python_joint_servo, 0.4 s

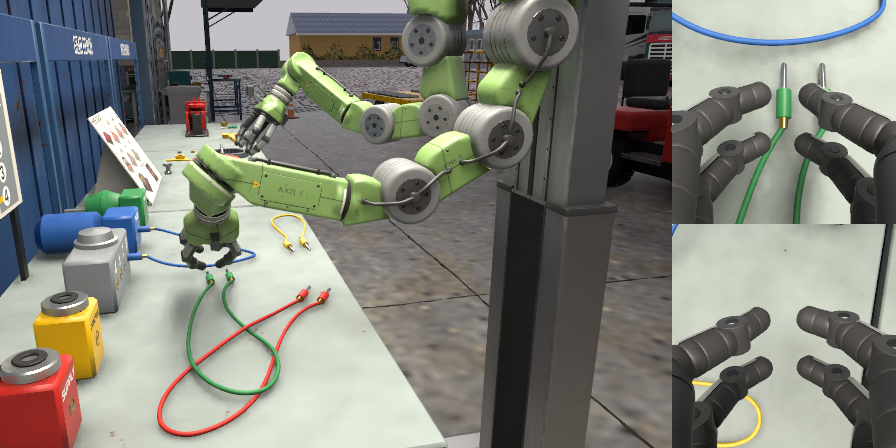R joints 51 -14 82 53 79 -124 81, 495 -479 199, 62 16 -77, 25 -97 0, 16, tips 18 -16 147, 18 16 146, -18 16 147, -18 -16 147. L joints -1 18 30 56 83 -119 55, 606 21 70, 7 -67 -74, -100 -10 0, 16, tips 18 16 147, 18 -16 147, -18 -16 146, -18 16 147. Torso joints 734. Base. Camera 597 1068 427, -21 -94 -28, -98 22 -1
right.servo_j([0.896, -0.238, 1.429, 0.921, 1.386, -2.158, 1.406])
right.gripper.move(0.016)
right.move_thumb(0.018, -0.016, 0.147)
right.move_index(0.018, 0.016, 0.146)
right.move_middle(-0.018, 0.016, 0.147)
right.move_ring(-0.018, -0.016, 0.147)
left.servo_j([-0.012, 0.322, 0.523, 0.977, 1.444, -2.071, 0.952])
left.gripper.move(0.016)
left.move_thumb(0.018, 0.016, 0.147)
left.move_index(0.018, -0.016, 0.147)
left.move_middle(-0.018, -0.016, 0.146)
left.move_ring(-0.018, 0.016, 0.147)
torso.move(0.734)
base.move(0.000, 0.000, 0.000)

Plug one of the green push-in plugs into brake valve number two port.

right.servo_j([0.897, -0.237, 1.428, 0.920, 1.386, -2.158, 1.405])
right.gripper.move(0.015)
right.move_middle(-0.018, 0.017, 0.147)
left.servo_j([-0.058, 0.335, 0.434, 0.955, 1.341, -1.903, 0.838])
left.gripper.move(0.017)
left.move_middle(-0.018, -0.017, 0.147)
